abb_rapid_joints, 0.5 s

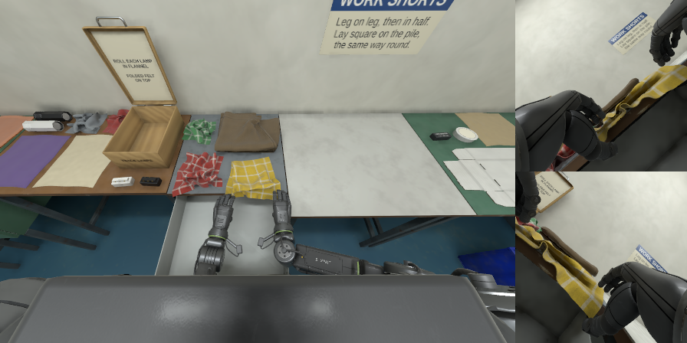R joints 9 31 -76 101 -74 -71 106, 403 -71 785, 75 2 -66, 66 1 75, 53, tips 13 7 104, 17 72 105, 3 72 105, -11 73 102, -23 74 92. L joints -33 -5 -9 104 -13 17 4, 389 98 787, 78 -12 -62, -61 9 -79, 40, tips 13 -13 105, 18 -65 105, 3 -66 105, -10 -66 102, -23 -68 92. Torso joints 751. Base. Head 0 56. Camera 122 -1 1409, 56 0 -83, 0 -100 0
T_ROB_R: MoveAbsJ [8.9,31.2,-76.2,101.5,-74.4,-71.3,106.1], vmax, fine, tool0;
T_ROB_R: g_MoveTo 52.6;
T_ROB_R: Set_thumb [12.7,6.5,104.3];
T_ROB_R: Set_index [17.4,71.8,104.8];
T_ROB_R: Set_middle [2.9,71.8,104.7];
T_ROB_R: Set_ring [-10.8,72.6,102.1];
T_ROB_R: Set_little [-22.9,74.2,91.5];
T_ROB_L: MoveAbsJ [-32.6,-4.7,-8.6,103.5,-12.7,17.0,3.5], vmax, fine, tool0;
T_ROB_L: g_MoveTo 40.2;
T_ROB_L: Set_thumb [12.5,-12.9,104.6];
T_ROB_L: Set_index [17.6,-65.4,105.1];
T_ROB_L: Set_middle [3.0,-66.0,104.6];
T_ROB_L: Set_ring [-10.2,-65.7,102.2];
T_ROB_L: Set_little [-22.9,-67.7,91.7];
Set_torso [750.9];
Set_base [0.0,0.0,0.0];
Set_head [-0.1,56.0];

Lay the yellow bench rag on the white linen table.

T_ROB_R: MoveAbsJ [8.3,29.3,-73.6,98.3,-74.6,-69.2,106.3], vmax, fine, tool0;
T_ROB_R: Set_thumb [13.0,6.8,104.2];
T_ROB_R: Set_index [17.4,72.0,104.8];
T_ROB_R: Set_middle [3.0,72.0,104.7];
T_ROB_R: Set_ring [-10.8,72.8,102.1];
T_ROB_R: Set_little [-22.8,73.5,91.5];
T_ROB_L: MoveAbsJ [-30.9,-5.9,-9.0,102.1,-10.6,16.4,0.4], vmax, fine, tool0;
T_ROB_L: g_MoveTo 40.1;
T_ROB_L: Set_thumb [12.3,-13.0,104.6];
T_ROB_L: Set_middle [2.8,-66.0,104.1];
T_ROB_L: Set_little [-23.1,-66.8,91.8];
Set_head [-0.3,56.0];
